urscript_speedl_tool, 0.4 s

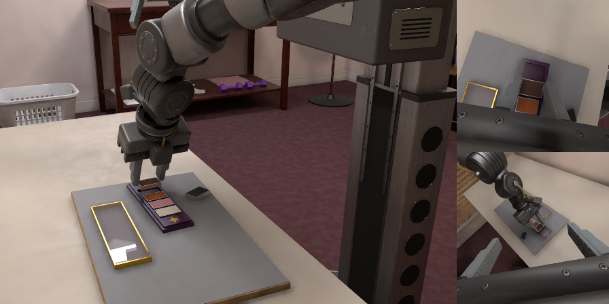R -120 122 986, -11 63 -77, -98 5 19, 110. L -142 375 835, -22 89 41, 88 0 47, 37. Camera 427, 0 37 93, 100 -1 0

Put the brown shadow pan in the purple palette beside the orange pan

speedl(in_tool([0.000, 0.000, 0.000, 0.00, 0.00, 0.00]), a=5) # right
rq_move(0) # right
speedl(in_tool([-0.010, -0.001, 0.021, 0.00, 0.00, 0.00]), a=5) # left
rq_move(195) # left
